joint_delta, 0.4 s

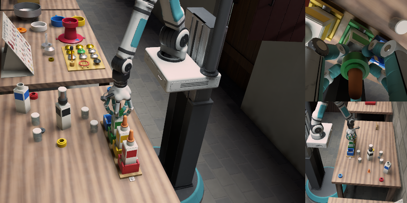R joints -30 20 136 0 25 144, 373 181 174, 0 0 -100, -40 -91 0, 45, tips 0 -32 146, 28 -9 146, 17 24 146, -19 25 147, -31 -10 146. Torso joints 771. Base. Camera 737 1358 1093, -34 -75 -56, -94 34 11

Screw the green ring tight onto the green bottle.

R498497499500505015503t500499500i503499500m502502500r500501500l501500500 B500500500
